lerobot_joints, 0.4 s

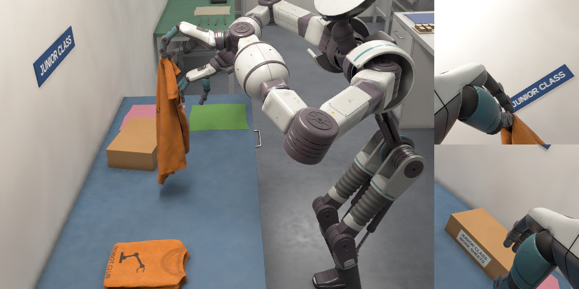R joints 130 74 -114 133 -146 59 -101, 659 -290 1017, 26 0 -96, 96 0 26, 60, tips 21 18 153, 30 98 154, 6 98 155. L joints 117 49 -69 127 21 -72 71, 749 82 1363, 77 -12 -62, -61 11 -78, 0, tips 23 -52 153, 31 -70 154, 6 -61 154. Torso joints 455. Base. Camera 759 1588 1892, -9 -86 -51, -99 13 -4
{"right_j1.pos": 129.9, "right_j2.pos": 73.7, "right_j3.pos": -114.2, "right_j4.pos": 132.7, "right_j5.pos": -146.4, "right_j6.pos": 59.2, "right_j7.pos": -101.3, "right_grip.pos": 50, "right_thumb_x.pos": 21.3, "right_thumb_y.pos": 17.7, "right_thumb_z.pos": 153.5, "right_index_x.pos": 29.7, "right_index_y.pos": 98.0, "right_index_z.pos": 154.4, "right_middle_x.pos": 5.7, "right_middle_y.pos": 98.3, "right_middle_z.pos": 154.5, "left_j1.pos": 116.6, "left_j2.pos": 49.1, "left_j3.pos": -69.0, "left_j4.pos": 127.3, "left_j5.pos": 21.3, "left_j6.pos": -72.3, "left_j7.pos": 71.2, "left_grip.pos": 0, "left_thumb_x.pos": 22.6, "left_thumb_y.pos": -51.9, "left_thumb_z.pos": 153.0, "left_index_x.pos": 30.7, "left_index_y.pos": -69.9, "left_index_z.pos": 153.8, "left_middle_x.pos": 5.8, "left_middle_y.pos": -61.4, "left_middle_z.pos": 154.0, "t1.pos": 454.8, "forward.pos": 0.0, "left.pos": 0.0, "turn_left.pos": 0.0}

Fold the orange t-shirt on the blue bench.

{"right_j1.pos": 130.3, "right_j2.pos": 73.9, "right_j3.pos": -114.0, "right_j4.pos": 132.9, "right_j5.pos": -146.0, "right_j6.pos": 59.3, "right_j7.pos": -101.6, "right_grip.pos": 51, "right_thumb_x.pos": 21.2, "right_thumb_y.pos": 17.8, "right_thumb_z.pos": 153.5, "right_index_x.pos": 29.7, "right_index_y.pos": 98.2, "right_index_z.pos": 154.4, "right_middle_x.pos": 5.7, "right_middle_y.pos": 98.3, "right_middle_z.pos": 154.6, "left_j1.pos": 118.6, "left_j2.pos": 41.1, "left_j3.pos": -72.0, "left_j4.pos": 122.5, "left_j5.pos": 14.6, "left_j6.pos": -84.3, "left_j7.pos": 73.5, "left_grip.pos": 0, "left_thumb_x.pos": 24.2, "left_thumb_y.pos": -76.6, "left_thumb_z.pos": 142.4, "left_index_x.pos": 29.5, "left_index_y.pos": -55.1, "left_index_z.pos": 147.9, "left_middle_x.pos": 6.5, "left_middle_y.pos": -53.4, "left_middle_z.pos": 149.7, "t1.pos": 452.4, "forward.pos": 0.0, "left.pos": 0.0, "turn_left.pos": 0.0}
